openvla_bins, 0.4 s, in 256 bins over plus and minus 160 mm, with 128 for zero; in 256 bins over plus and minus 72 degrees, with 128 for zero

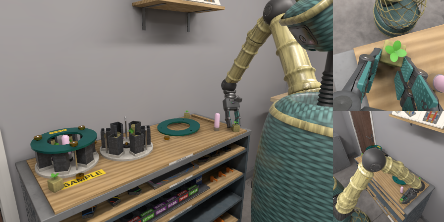R 379 75 1312, 6 98 -20, -99 4 -12, 35. Base. Camera 1362, 0 -96 -28

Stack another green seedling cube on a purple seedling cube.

124 100 118 129 128 128 71 128 128 128
